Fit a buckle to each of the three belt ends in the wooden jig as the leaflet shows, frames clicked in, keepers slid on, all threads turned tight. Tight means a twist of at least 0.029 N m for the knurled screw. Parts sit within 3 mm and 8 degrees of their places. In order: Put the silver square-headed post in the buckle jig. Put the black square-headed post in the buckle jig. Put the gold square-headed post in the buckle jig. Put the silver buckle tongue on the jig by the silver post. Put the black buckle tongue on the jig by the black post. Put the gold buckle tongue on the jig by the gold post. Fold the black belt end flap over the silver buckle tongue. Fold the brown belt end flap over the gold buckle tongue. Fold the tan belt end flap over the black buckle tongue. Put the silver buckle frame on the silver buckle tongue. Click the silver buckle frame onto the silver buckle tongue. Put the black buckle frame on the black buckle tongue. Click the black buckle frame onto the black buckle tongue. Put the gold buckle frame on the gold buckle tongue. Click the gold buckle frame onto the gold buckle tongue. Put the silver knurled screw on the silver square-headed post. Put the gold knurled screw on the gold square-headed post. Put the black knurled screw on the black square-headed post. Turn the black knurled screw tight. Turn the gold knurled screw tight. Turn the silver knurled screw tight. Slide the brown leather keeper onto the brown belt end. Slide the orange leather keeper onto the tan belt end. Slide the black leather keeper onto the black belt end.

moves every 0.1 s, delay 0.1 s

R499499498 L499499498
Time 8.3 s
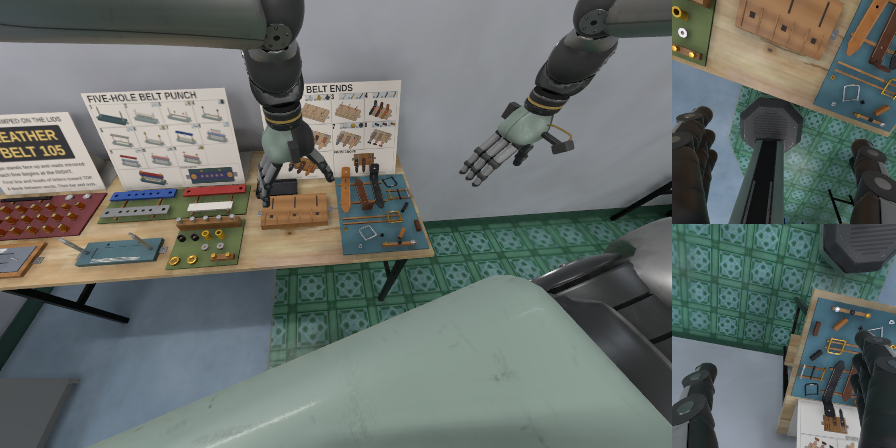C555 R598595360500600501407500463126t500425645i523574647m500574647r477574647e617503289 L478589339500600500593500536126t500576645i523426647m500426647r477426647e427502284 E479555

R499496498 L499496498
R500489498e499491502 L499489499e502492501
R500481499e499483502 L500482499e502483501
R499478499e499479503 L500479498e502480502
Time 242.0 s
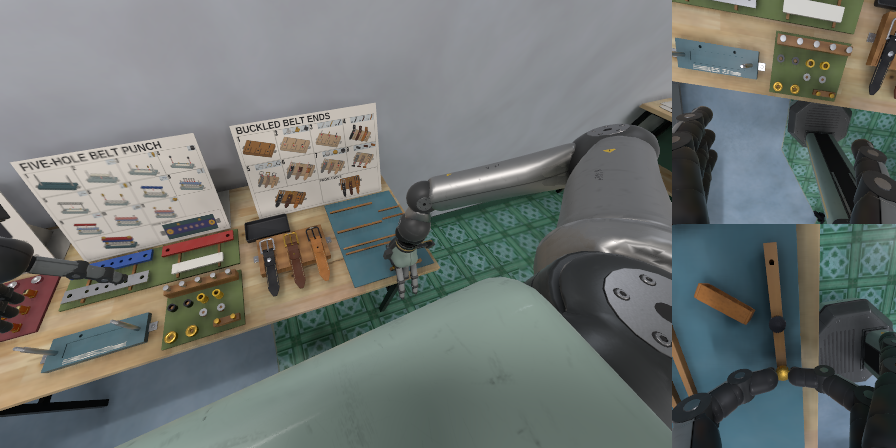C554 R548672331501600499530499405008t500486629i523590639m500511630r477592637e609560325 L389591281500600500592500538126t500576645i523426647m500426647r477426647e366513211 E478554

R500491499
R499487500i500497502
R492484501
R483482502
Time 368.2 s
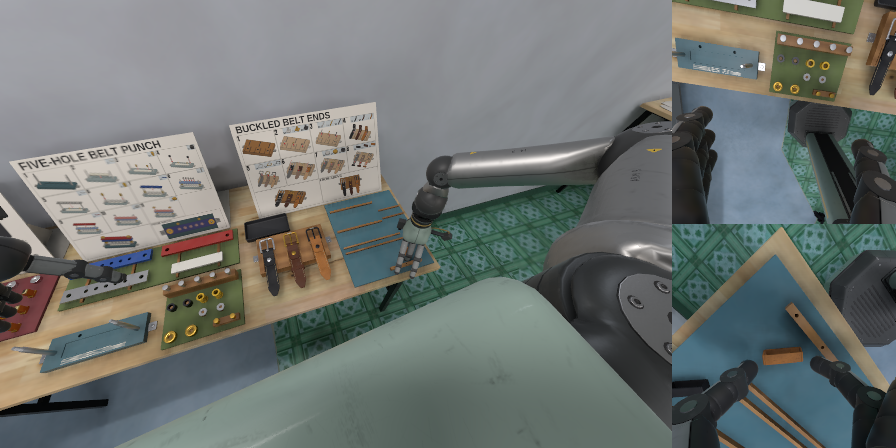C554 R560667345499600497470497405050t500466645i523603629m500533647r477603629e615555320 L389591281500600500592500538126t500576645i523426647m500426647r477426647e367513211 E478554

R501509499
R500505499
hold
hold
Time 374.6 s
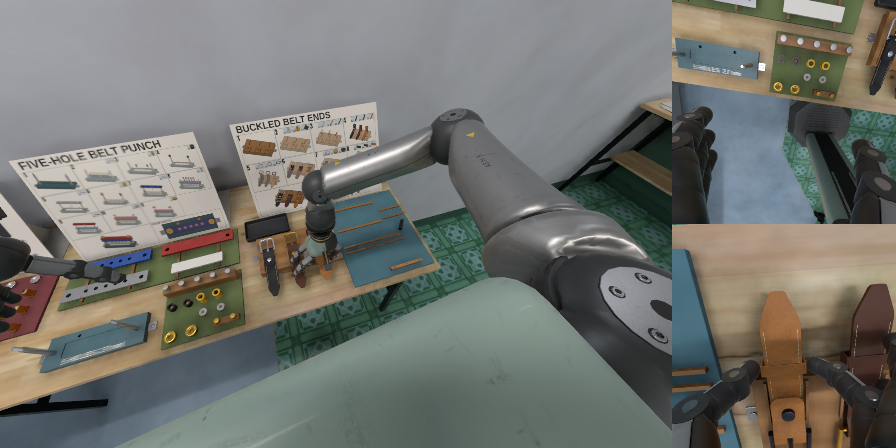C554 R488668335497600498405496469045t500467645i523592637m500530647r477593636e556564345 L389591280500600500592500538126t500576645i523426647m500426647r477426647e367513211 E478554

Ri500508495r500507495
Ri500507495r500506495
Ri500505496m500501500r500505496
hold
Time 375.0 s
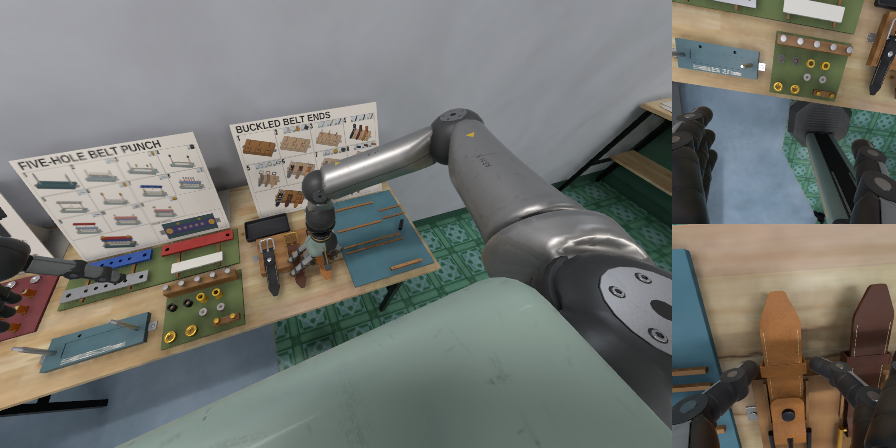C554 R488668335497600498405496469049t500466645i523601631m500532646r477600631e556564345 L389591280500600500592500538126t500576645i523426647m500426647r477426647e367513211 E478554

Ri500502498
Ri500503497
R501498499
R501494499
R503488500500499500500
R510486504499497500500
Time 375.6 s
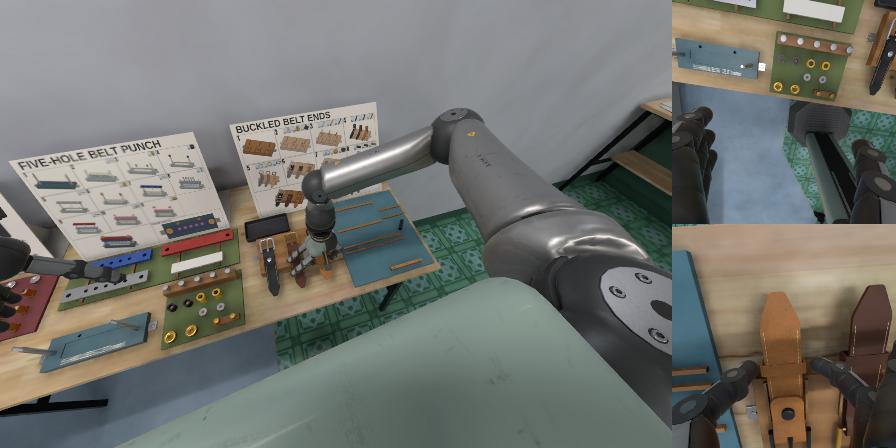C554 R488667335497600498405496469049t500466645i523600631m500533646r477602630e556563345 L389591280500600500592500538126t500576645i523426647m500426647r477426647e367513210 E478554

R519486509499493501500
R532490517499489501500
R541495522499486500500e535488496
R546499524499484500500e538489493
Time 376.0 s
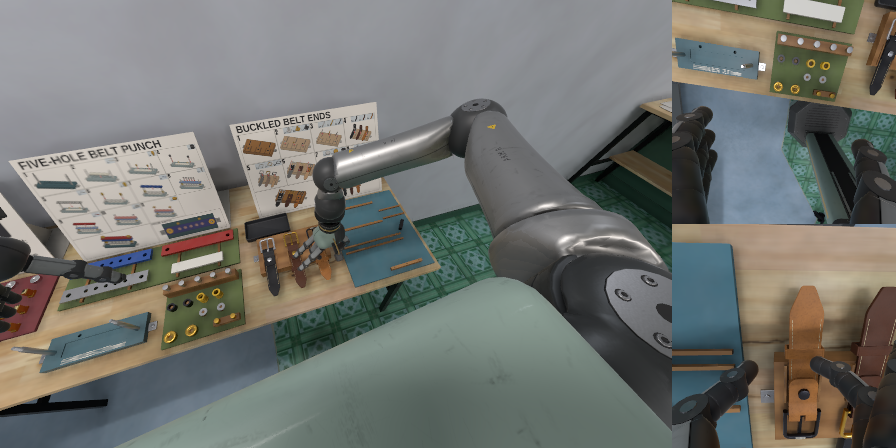C554 R496661339496600497409496459049t500466645i523600631m500533646r477602630e565559345 L389591280500600500592500538126t500576645i523426647m500426647r477426647e367513211 E478554

R546499525499484501500e537493491
R546499525499484501500e535493490
R546500524499484501500e531494490
R546500524499484501500e529495489
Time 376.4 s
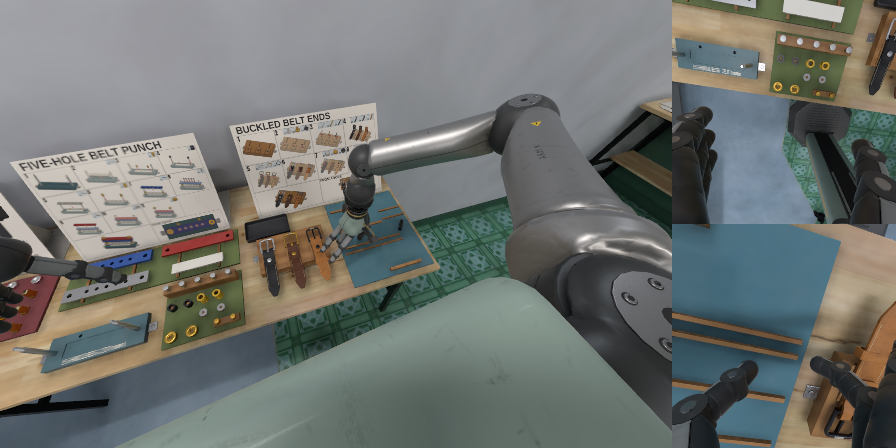C554 R515661350496600495421494439049t500466645i523600631m500533646r477602630e581555341 L389591280500600500592500538126t500576645i523426647m500426647r477426647e367513211 E478554

R546499525499484501500
R546500524499483501500
R545499524500483501500
R544499524500484501500
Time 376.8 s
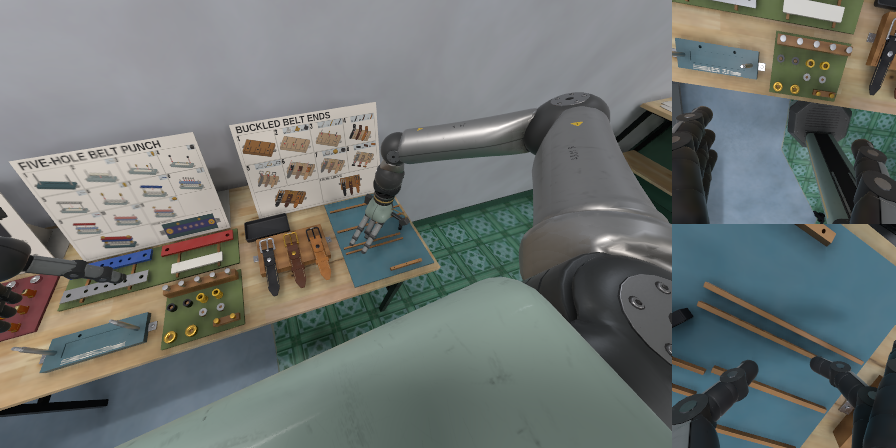C554 R535661361496600492439491421049t500466645i523600631m500533646r477602630e594553336 L389591280500600500592500538126t500576645i523426647m500426647r477426647e367513211 E478554

R544500523499485501500
R540501521499486501500e505495497
R534503518500488500500
R524507513500491500500
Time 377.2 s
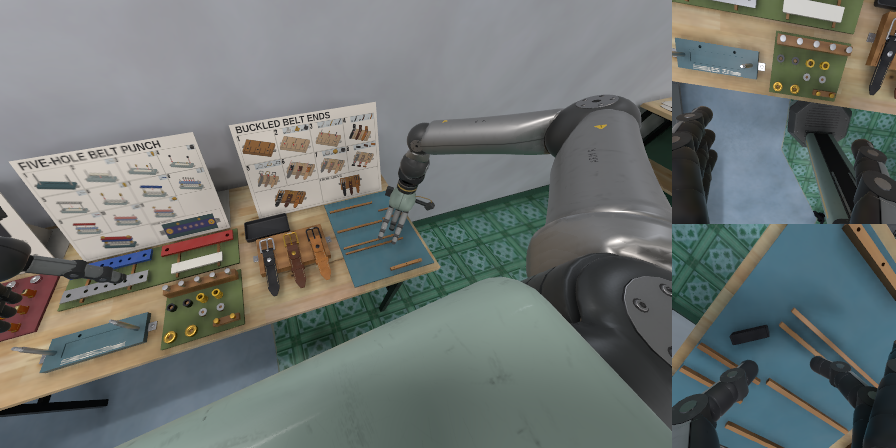C554 R554662372496599490459489410049t500466645i523600631m500533646r477602630e600552332 L389591280500600500592500538126t500576645i523426647m500426647r477426647e366513210 E478554

R514510507500494500500
R506507503
hold
hold
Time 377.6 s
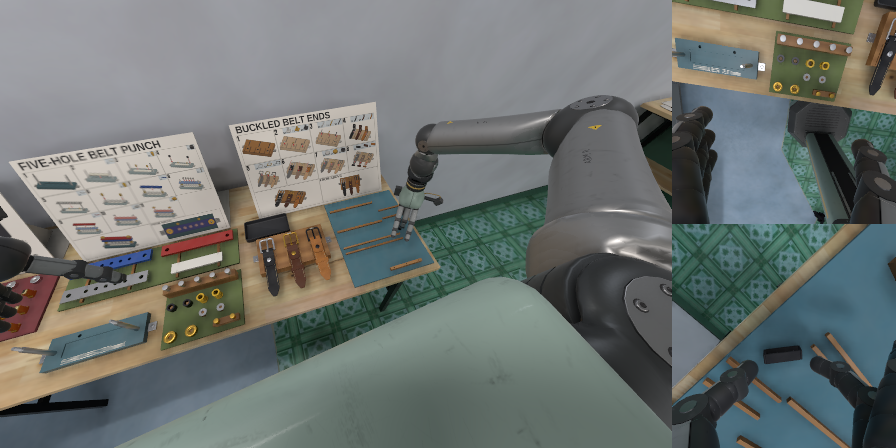C554 R561665376497599489468489406049t500466645i523600631m500533646r477602630e599553333 L389591280500600500592500538126t500576645i523426647m500426647r477426647e366513210 E478554

hold
hold
hold
R499498498
hold
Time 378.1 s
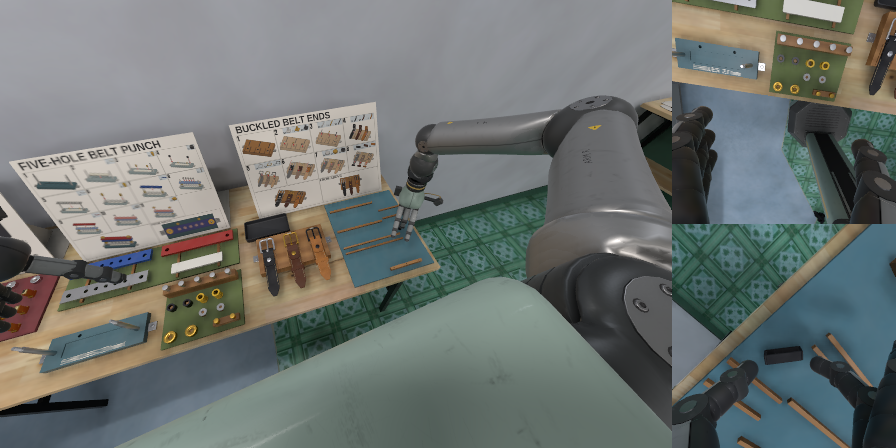C554 R561665376497599490468489406049t500466645i523600631m500533646r477602630e599553333 L389591280500600500592500538126t500576645i523426647m500426647r477426647e367513210 E478554

hold
hold
R500506499
R500511498
R500512498501500501500
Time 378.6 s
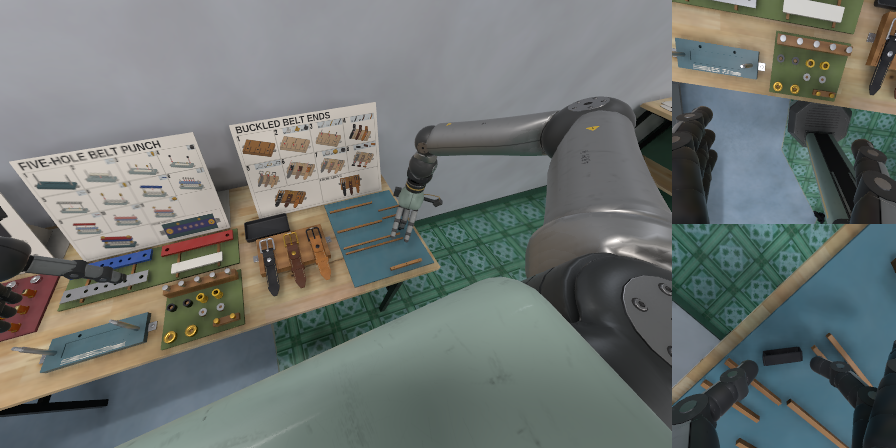C554 R561667376497599490468489406049t500466645i523600631m500533646r477602630e599553333 L389591280500600500592500538126t500576645i523426647m500426647r477426647e367513211 E478554

R500510499
R500505499
hold
hold
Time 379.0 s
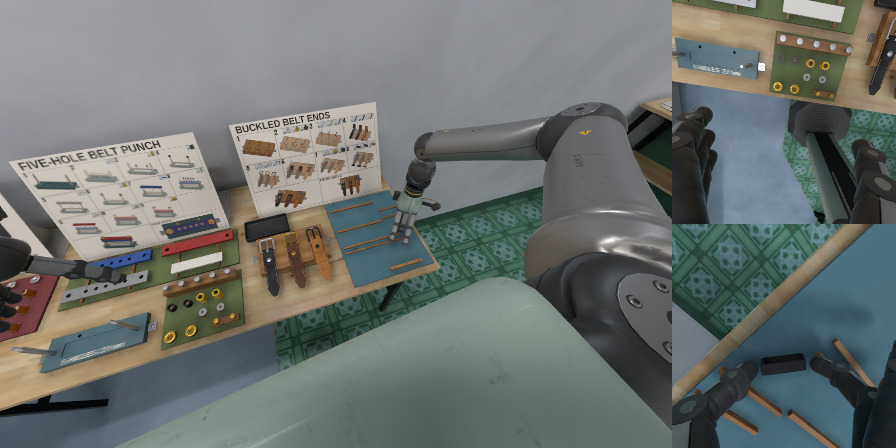C554 R561671375496599491468490406049t500466645i523600631m500533646r477602630e598555333 L389591280500600500592500538126t500576645i523426647m500426647r477426647e367513210 E478554

Rt500501500i500502498m500498500
Rt500505500m500495500
hold
Ri500503497m500495500
Rt500505500m500495500
Rt500501500m500498500
Rt500502500i500501499m500496499r500498501
R500495499t500503500i500499500m500495499r500497503
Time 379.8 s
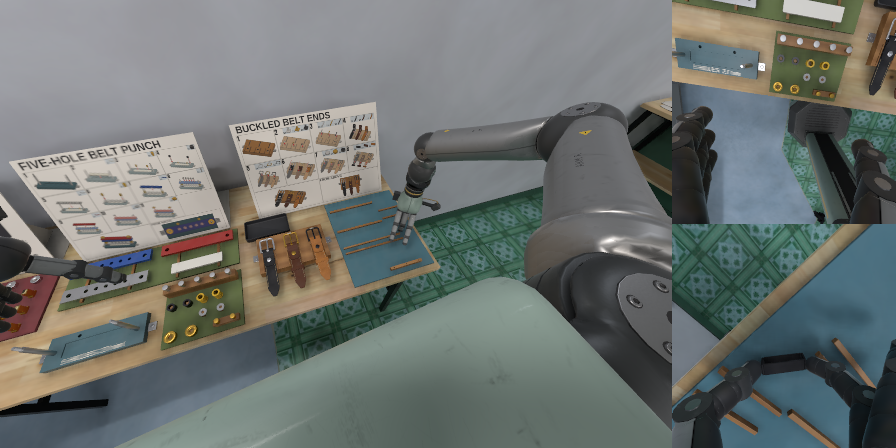C554 R561671375496599491468490406041t500470645i523599632m500528647r477602630e598555333 L389591280500600500592500538126t500576645i523426647m500426647r477426647e367513210 E478554

R500490499r500497503
R496483496500501500500r500494505
R489478491500503500500t500503499i500502498r500497503
R476481483500506499500
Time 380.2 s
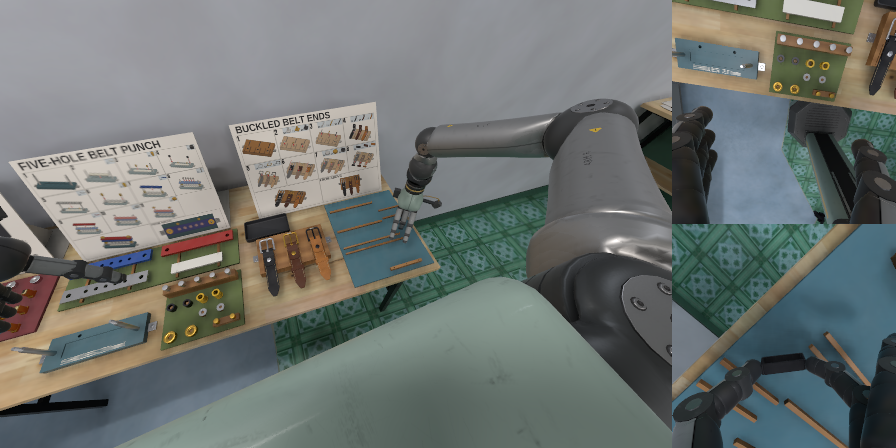C554 R559665374496599491466490406040t500470645i523594636m500528647r477597634e600554332 L389591280500600500592500538126t500576645i523426647m500426647r477426647e366513210 E478554

R464488474500509499500
R458494470500510500500e492498506
R457498469500511500500
R457499470500511500500
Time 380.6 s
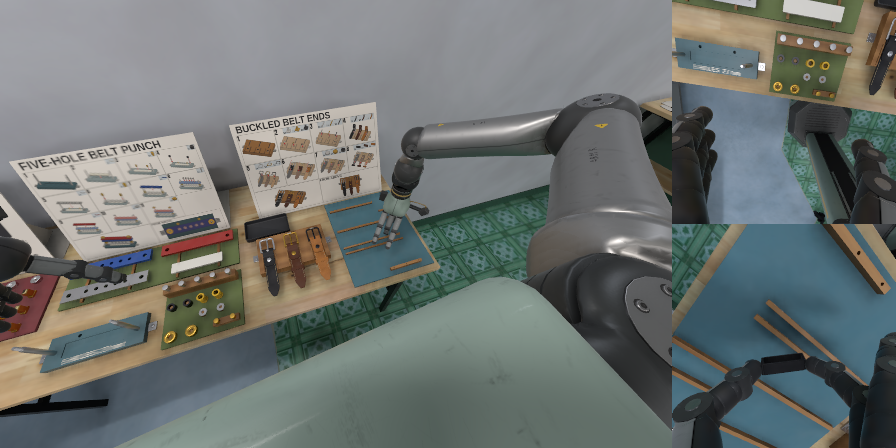C554 R544661364495600492454490412040t500470645i523593637m500528647r477595636e599552332 L389591280500600500592500538126t500576645i523426647m500426647r477426647e367513211 E478554

R457500469500511500500
R457499469500511501500
R458499470500511501500e475503513
R458499470500511500500
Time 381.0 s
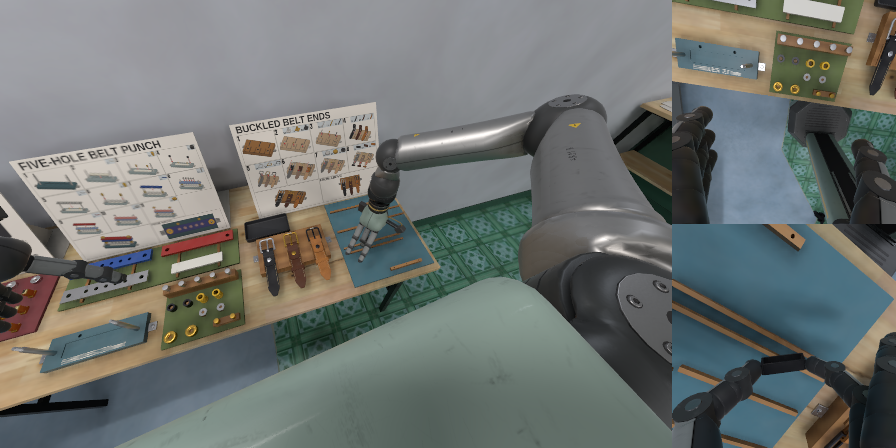C554 R525661351494600493440490421040t500470645i523593637m500528647r477595636e592554336 L389591280500600500592500538126t500576645i523426647m500426647r477426647e367513211 E478554

R457499470500510500500
R457500469500510501500
R458500470500511501500
R458499470500511500500e460507510
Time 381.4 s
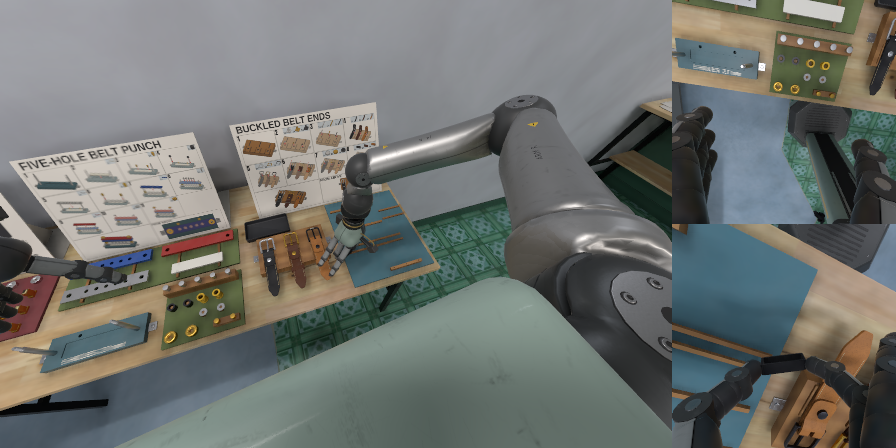C554 R506661338493600494428490431040t500470645i523593637m500528647r477595636e579557342 L389591280500600500592500538126t500576645i523426647m500426647r477426647e367513211 E478554

R458499470500511501500e457506508
R458499470500511501500e456506506
R458499470500511501500
R458499470500511501500
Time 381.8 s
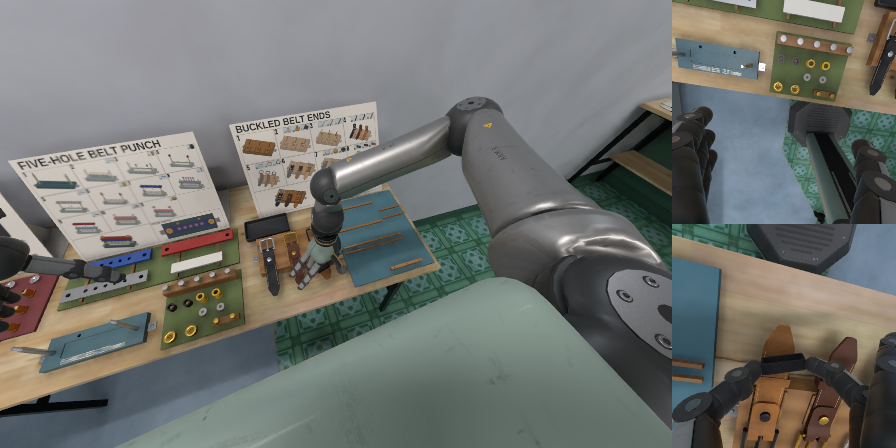C554 R488661325491600495418490444040t500470645i523593637m500528647r477595636e561559345 L389590280500600500592500538126t500576645i523426647m500426647r477426647e367512211 E478554

R458499470500511501500
R458500470500511501500
R460500471500510500500
R463501473500509501500e456507489
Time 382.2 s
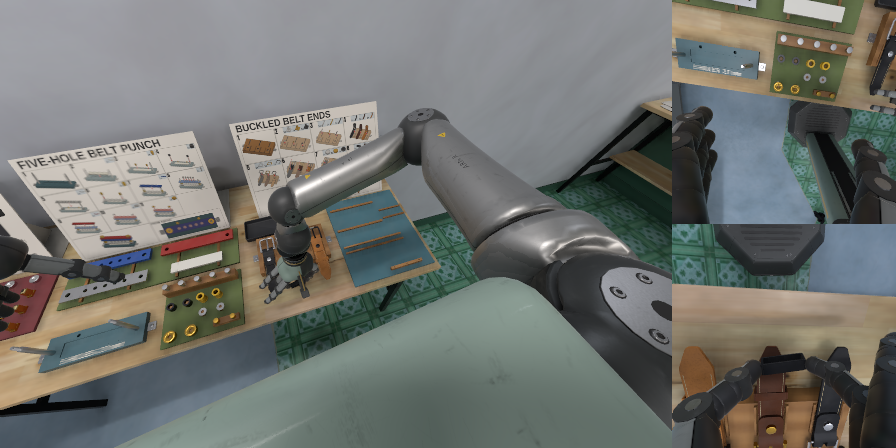C554 R469661312490599496410489459040t500470645i523593637m500528647r477595636e540563344 L389590280500600500592500538126t500576645i523426647m500426647r477426647e367512210 E478554

R469502477500508501500
R479506483500506501500
R487509489500504501500
R494506495
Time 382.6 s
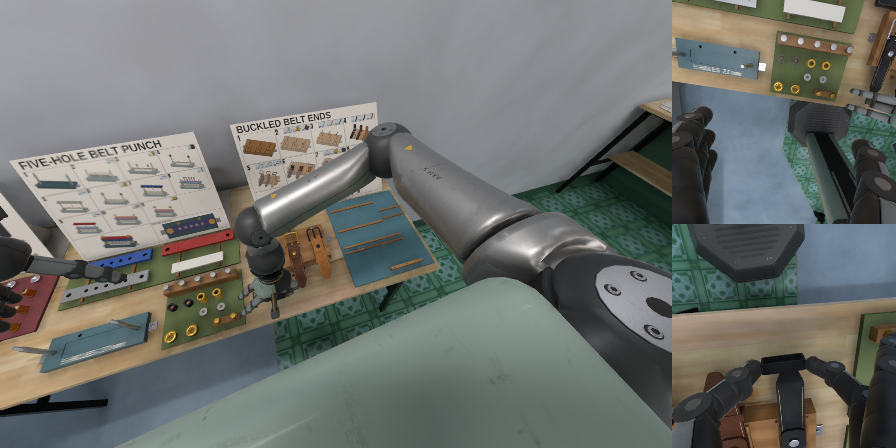C554 R457663303489599497406489469040t500470645i523593637m500528647r477595636e525567340 L389591281500600500592500538126t500576645i523426647m500426647r477426647e367513211 E478554

hold
hold
hold
hold
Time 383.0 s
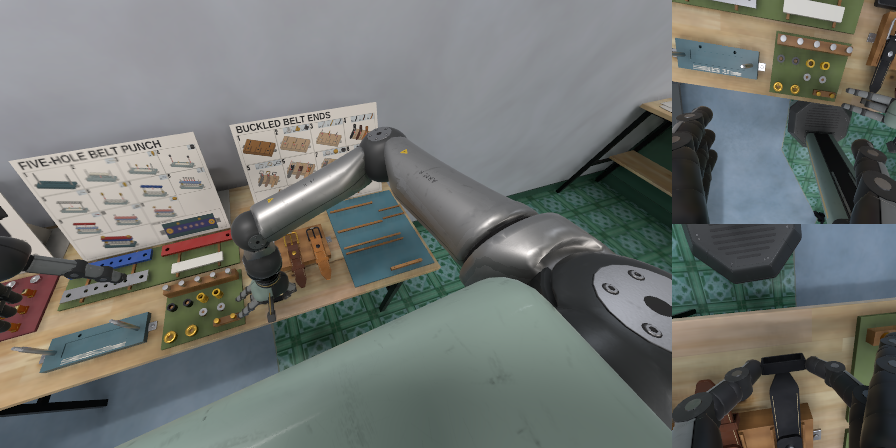C554 R455665302489599497405488470040t500470645i523593637m500528647r477595636e523569339 L389591280500600500592500538126t500576645i523426647m500426647r477426647e367513211 E478554

hold
R503500500
hold
R502499500
hold
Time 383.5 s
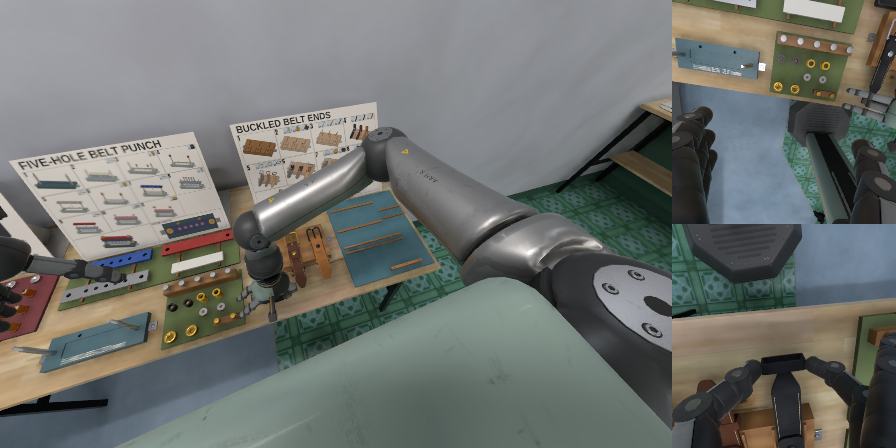C554 R456665303489599497405488470040t500470645i523593637m500528647r477595636e523569339 L389591280500600500592500538126t500576645i523426647m500426647r477426647e367513211 E478554

hold
R500504501
R499508503500500499500
R498506508
R497502513
